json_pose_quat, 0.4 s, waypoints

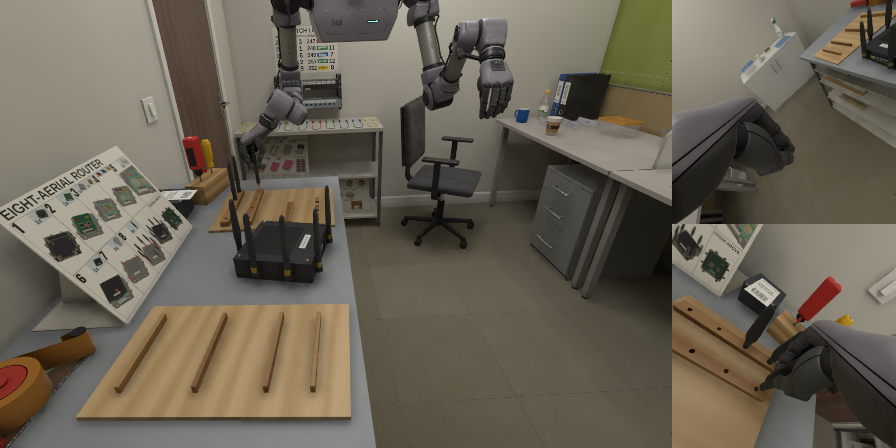R 192 -382 988, 0 0 -100, -10 -99 0, 5, tips 14 37 124, 21 56 126, 5 57 125, -11 40 60, -27 38 55. L 468 280 1167, 1 0 -100, -97 25 -1, 0, tips 14 -39 124, 21 -48 125, 5 -49 125, -11 -51 122, -29 -52 109. Base. Camera 1394 -258 1366, -88 11 -47, 14 99 -3
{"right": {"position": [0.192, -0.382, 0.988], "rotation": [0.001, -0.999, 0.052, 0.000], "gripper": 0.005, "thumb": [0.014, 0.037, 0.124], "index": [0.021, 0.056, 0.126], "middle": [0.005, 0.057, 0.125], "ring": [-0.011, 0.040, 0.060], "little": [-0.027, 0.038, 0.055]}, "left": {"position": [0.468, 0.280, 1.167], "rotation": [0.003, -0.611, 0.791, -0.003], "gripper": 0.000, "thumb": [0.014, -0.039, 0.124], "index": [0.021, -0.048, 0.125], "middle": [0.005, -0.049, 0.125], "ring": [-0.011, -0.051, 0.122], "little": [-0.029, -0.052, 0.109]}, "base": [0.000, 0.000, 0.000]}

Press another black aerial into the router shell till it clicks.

{"right": {"position": [0.200, -0.381, 0.989], "gripper": 0.000, "thumb": [0.020, 0.072, 0.106], "index": [0.019, 0.036, 0.117], "middle": [0.005, 0.042, 0.117], "ring": [-0.011, 0.041, 0.057], "little": [-0.027, 0.039, 0.053]}, "left": {"thumb": [0.015, -0.042, 0.123], "index": [0.020, -0.051, 0.125], "middle": [0.005, -0.049, 0.124], "ring": [-0.012, -0.051, 0.122]}}
